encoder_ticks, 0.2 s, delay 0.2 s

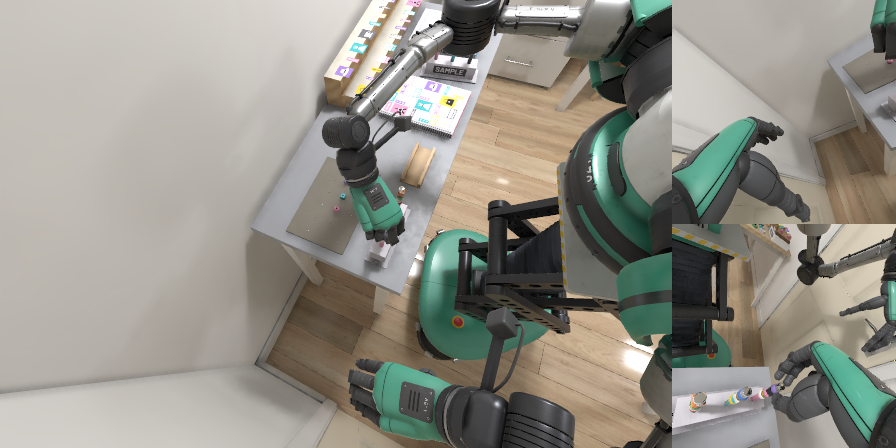R joints 90 15 -88 80 120 -77 -73, 415 80 963, 0 1 -100, -68 74 1, 16, tips 15 31 124, 24 63 126, 6 62 125, -10 40 66, -22 39 59. L joints -4 42 35 143 54 -102 16, 356 347 1017, 0 0 -100, -100 0 0, 96, tips 15 12 123, 21 -106 124, 4 -106 125, -13 -107 122, -28 -104 102. Torso joints 268. Base. Camera 405 320 1537, 17 -36 -92, -97 -22 -10
3074,2224,1049,2953,3415,1175,1218,16,15,31,124,24,63,126,6,62,125,-10,40,66,-22,39,59,1999,2521,2449,3673,2662,890,2229,96,15,12,123,21,-106,124,4,-106,125,-13,-107,122,-28,-104,102,268,0,0,2048

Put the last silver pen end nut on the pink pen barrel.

3102,1978,1014,2654,3396,810,661,7,15,36,124,23,57,126,7,58,125,-10,40,66,-21,40,58,2000,2521,2450,3673,2663,889,2229,96,15,12,123,21,-106,124,4,-106,125,-13,-107,122,-28,-104,102,268,0,0,2048
